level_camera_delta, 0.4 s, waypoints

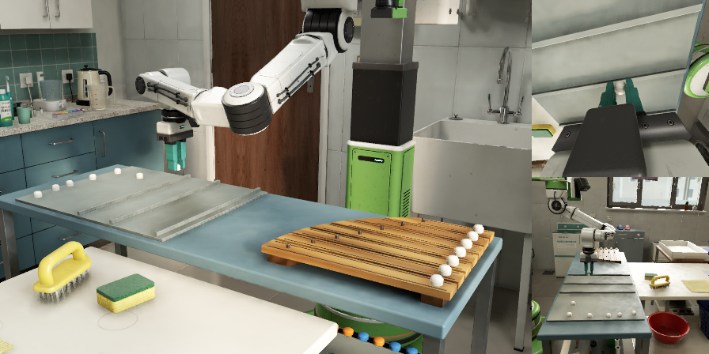R -245 377 1491, -1 100 0, 55 0 84, 21. Base. Camera 470, 0 27 96, 100 0 0

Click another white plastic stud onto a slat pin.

R582501375500500499479 B500500500
